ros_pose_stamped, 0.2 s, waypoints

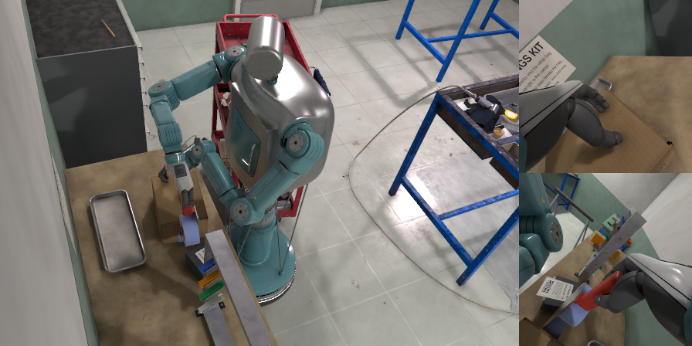R 410 151 322, -5 9 -99, 17 98 8, 16, tips 14 32 124, 19 62 126, 4 63 125. L 356 -100 140, -3 -6 -100, -91 42 0, 54, tips 15 -12 124, 21 -81 126, 4 -82 125. Base. Camera 775 1049 1526, -39 -55 -73, -87 47 11
right_pose: {position: {x: 0.4101, y: 0.1506, z: 0.3218}, orientation: {x: -0.083, y: -0.995, z: -0.043, w: 0.026}}
right_gripper: {position: 0.0158}
right_thumb: {thumb_x: 0.0139, thumb_y: 0.0315, thumb_z: 0.1241}
right_index: {index_x: 0.0191, index_y: 0.0621, index_z: 0.1256}
right_middle: {middle_x: 0.0036, middle_y: 0.0625, middle_z: 0.1253}
left_pose: {position: {x: 0.3564, y: -0.0997, z: 0.1401}, orientation: {x: 0.540, y: -0.841, z: 0.020, w: 0.028}}
left_gripper: {position: 0.0538}
left_thumb: {thumb_x: 0.0151, thumb_y: -0.0124, thumb_z: 0.1244}
left_index: {index_x: 0.0207, index_y: -0.0806, index_z: 0.1255}
left_middle: {middle_x: 0.0040, middle_y: -0.0818, middle_z: 0.1252}
base: {forward: 0.0000, left: 0.0000, turn_left: 0.000}

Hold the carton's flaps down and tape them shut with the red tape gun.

right_pose: {position: {x: 0.4103, y: 0.1504, z: 0.3232}, orientation: {x: -0.083, y: -0.995, z: -0.045, w: 0.026}}
right_gripper: {position: 0.0004}
right_thumb: {thumb_x: 0.0173, thumb_y: 0.0631, thumb_z: 0.1110}
right_index: {index_x: 0.0200, index_y: 0.0368, index_z: 0.1142}
right_middle: {middle_x: 0.0041, middle_y: 0.0518, middle_z: 0.1205}
left_pose: {position: {x: 0.3568, y: -0.0993, z: 0.1361}, orientation: {x: 0.541, y: -0.840, z: 0.019, w: 0.029}}
left_gripper: {position: 0.0513}
left_thumb: {thumb_x: 0.0156, thumb_y: -0.0155, thumb_z: 0.1243}
left_index: {index_x: 0.0207, index_y: -0.0803, index_z: 0.1256}
left_middle: {middle_x: 0.0040, middle_y: -0.0835, middle_z: 0.1258}
